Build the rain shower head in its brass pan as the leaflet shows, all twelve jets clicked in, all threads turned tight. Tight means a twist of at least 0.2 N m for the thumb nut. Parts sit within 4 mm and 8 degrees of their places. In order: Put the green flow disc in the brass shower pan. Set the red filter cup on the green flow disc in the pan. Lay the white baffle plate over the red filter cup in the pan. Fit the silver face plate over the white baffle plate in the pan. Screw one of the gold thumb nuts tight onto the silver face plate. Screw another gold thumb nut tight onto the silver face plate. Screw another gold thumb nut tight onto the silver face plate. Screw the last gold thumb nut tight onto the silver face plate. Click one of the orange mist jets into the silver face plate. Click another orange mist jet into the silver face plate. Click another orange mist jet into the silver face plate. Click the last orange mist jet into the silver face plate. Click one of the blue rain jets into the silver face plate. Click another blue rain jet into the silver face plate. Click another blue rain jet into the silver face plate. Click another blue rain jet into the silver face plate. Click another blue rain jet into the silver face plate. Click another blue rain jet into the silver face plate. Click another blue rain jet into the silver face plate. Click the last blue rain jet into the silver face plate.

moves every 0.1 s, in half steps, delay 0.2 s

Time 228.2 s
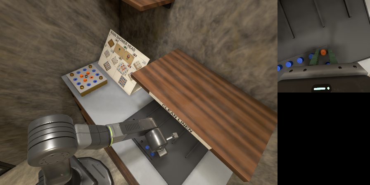C552 R548693303527595513544500410029e454589279

hold
hold
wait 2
R500482500
R496462502
R480438517
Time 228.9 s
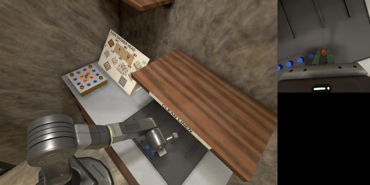C552 R548692303526596513544500410018e454589279

R459428539
R436444563
R419468580
R410486591
R408496593
